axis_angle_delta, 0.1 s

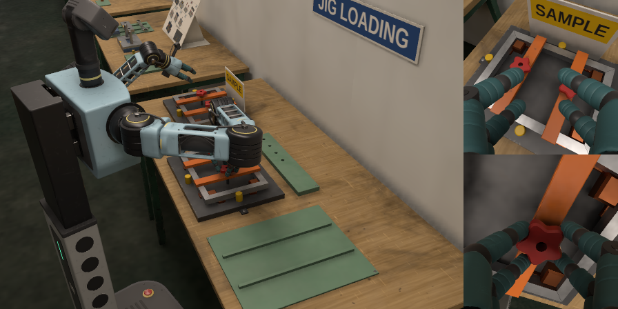R 382 -167 81, 0 0 -100, 18 -98 0, 28, tips 20 -17 133, 19 27 133, -19 22 133, -19 -18 132. L 554 330 206, 75 13 -64, 17 -99 0, 31, tips 19 24 131, 19 -24 131, -19 -24 131, -19 27 131. Base. Camera -355 -1258 966, 48 69 -54, 80 -59 -4

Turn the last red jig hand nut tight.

right position: 0.1 -0.1 -0.1; rotation: -0.04 0.21 -0.98 0.1; gripper: 1.3; thumb: -0.1 1.6 -0.7; index: 0.0 -0.8 -0.1; middle: 0.0 -0.6 -0.1; ring: 0.0 0.8 -0.2
left position: 0.0 0.0 0.0; rotation: 0.90 0.43 -0.02 0.1; gripper: 3.1; index: 0.0 -0.1 0.0; ring: 0.0 0.0 0.1
base: 0.0 0.0 0.0
